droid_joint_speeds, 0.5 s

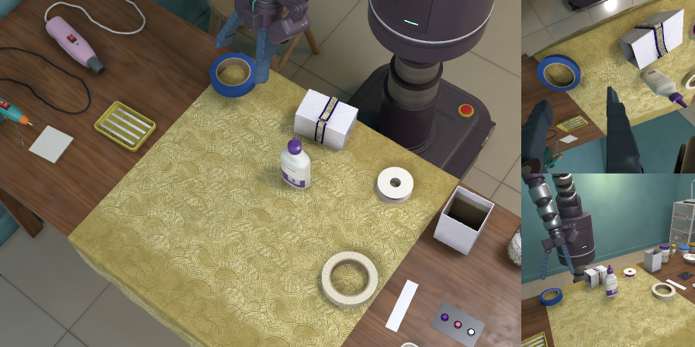R joints 28 12 11 34 -1 -2 -32, 465 -153 140, 34 9 -93, 16 98 15, 116. Torso joints 258. Camera 1160 486 1448, -34 -33 -88, -61 79 -6

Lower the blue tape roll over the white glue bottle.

[0.35, 0.08, 0.12, 0.00, -0.33, -0.06, -0.21, 0.00, 0.000]
